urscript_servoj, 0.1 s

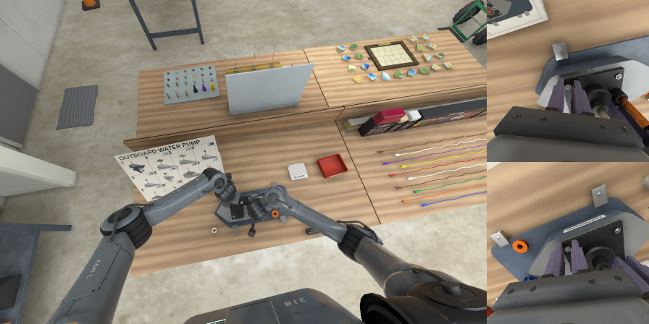R joints 9 21 -50 93 -62 -67 124, 282 -70 80, 3 4 -100, 21 98 5, 17. L joints 45 12 -89 72 -64 -35 -63, 361 22 80, -3 -4 -100, -39 -92 5, 17. Torso joints 659. Base. Head -12 69. Camera 215 -11 966, 35 -7 -93, -20 -98 0
servoj([0.1485, 0.3660, -0.8777, 1.6210, -1.0811, -1.1743, 2.1602]) # right
rq_move(208) # right
servoj([0.7914, 0.2176, -1.5484, 1.2629, -1.1216, -0.6112, -1.0978]) # left
rq_move(208) # left
set_torso([0.659])
set_base([0.000, 0.000, 0.0000])
set_head([-0.2020, 1.1999])

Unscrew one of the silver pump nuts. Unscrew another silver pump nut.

servoj([0.0507, 0.3203, -0.7541, 1.6345, -1.0170, -1.2464, 2.3846]) # right
servoj([0.8563, 0.2118, -1.6557, 1.2790, -1.0863, -0.5379, -1.4307]) # left
set_base([0.000, 0.000, -0.0002])
